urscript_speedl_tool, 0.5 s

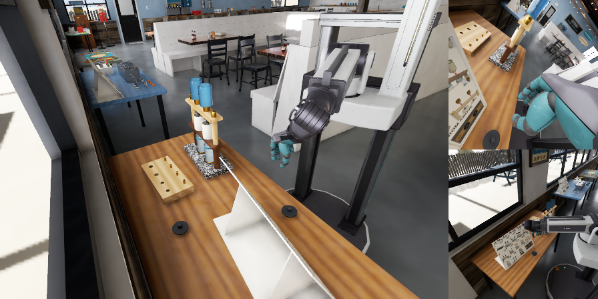R 165 464 659, 0 100 0, -29 0 96, 32, tips 15 24 122, 24 71 123, 6 71 123, -8 31 78, -18 32 71. Base. Camera 683, -2 53 85, 100 4 0

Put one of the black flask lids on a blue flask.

speedl(in_tool([-0.061, -0.077, 0.202, 0.00, 0.02, 0.00]), a=5)
rq_move(167)
set_thumb([0.000, 0.000, 0.000])
set_index([0.000, 0.000, 0.000])
set_middle([0.000, 0.000, 0.000])
set_ring([0.000, 0.000, 0.000])
set_little([0.000, 0.000, 0.000])
set_base([0.000, 0.000, 0.000])
